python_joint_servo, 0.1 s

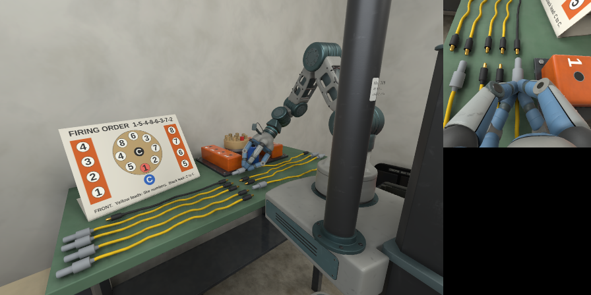R joints 58 -58 28 128 -49 22 52, 419 102 48, -10 70 -71, 83 -33 -44, 2, tips 0 -7 160, 11 0 160, 0 15 159, -14 0 159. Torso joints 577. Base. Camera -284 476 355, 90 -33 -27, -36 -93 -5
arm.servo_j([1.004, -1.011, 0.481, 2.227, -0.860, 0.390, 0.909])
arm.gripper.move(0.002)
arm.move_thumb(0.000, -0.007, 0.160)
arm.move_index(0.011, 0.000, 0.160)
arm.move_middle(0.000, 0.015, 0.159)
arm.move_ring(-0.014, 0.000, 0.159)
torso.move(0.577)
base.move(0.000, 0.000, 0.000)

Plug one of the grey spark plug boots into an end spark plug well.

arm.servo_j([1.035, -1.121, 0.144, 2.350, -0.714, 0.393, 0.961])
arm.gripper.move(0.000)
arm.move_thumb(0.000, 0.006, 0.153)
arm.move_index(-0.006, 0.000, 0.151)
arm.move_middle(0.000, 0.000, 0.151)
arm.move_ring(0.001, 0.000, 0.151)
